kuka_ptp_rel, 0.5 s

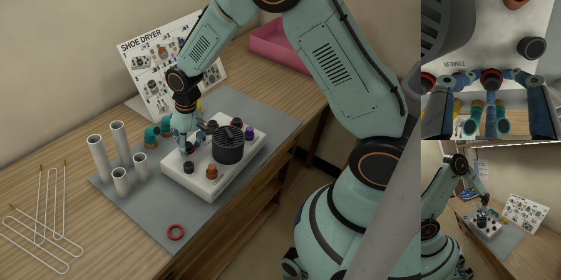R joints -6 33 108 1 32 -53, 468 54 80, 1 2 -100, 53 85 2, 43, tips 0 -29 147, 26 16 146, -25 15 146. Torso joints 306. Base. Camera 2 531 756, 44 -56 -70, -78 -62 1

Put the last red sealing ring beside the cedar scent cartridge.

PTP_REL {A1 -2.84, A2 -6.95, A3 1.57, A4 -0.85, A5 5.54, A6 3.30}
GRIP(62.7)
SET_thumb({thumb_x 0.0, thumb_y -8.9, thumb_z 0.1})
SET_index({index_x 5.5, index_y 3.2, index_z 0.3})
SET_middle({middle_x -7.0, middle_y 3.5, middle_z 0.4})
